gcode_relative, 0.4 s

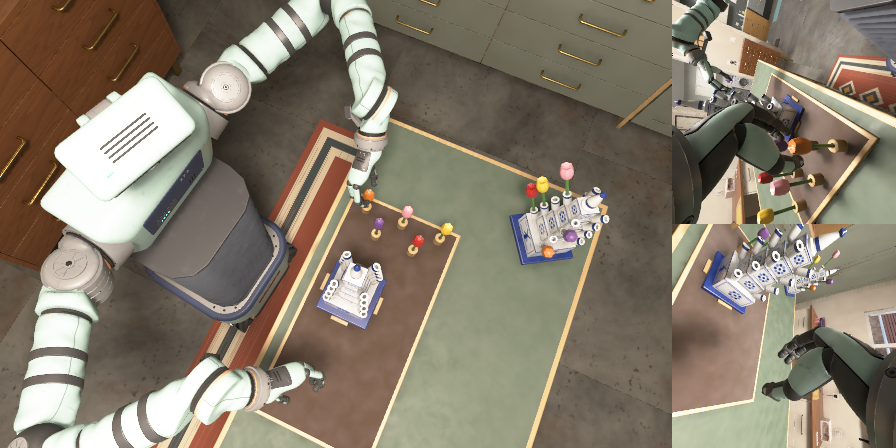R 552 -190 204, 36 -21 -91, 50 87 0, 41, tips 12 12 105, 18 66 106, 3 66 105. L 458 219 131, 38 -1 -92, 0 100 -1, 32, tips 12 -17 104, 17 -62 106, 3 -62 105. Base. Camera 590 -129 1102, -15 25 -96, 86 52 0

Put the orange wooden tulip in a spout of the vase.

T1 G91 G1 X0.4 Y0.0 Z-0.2 A0.0 B0.0 C0.0 S41.1
T2 G91 G1 X0.2 Y1.2 Z-14.6 A0.3 B0.0 C-0.2 S31.9
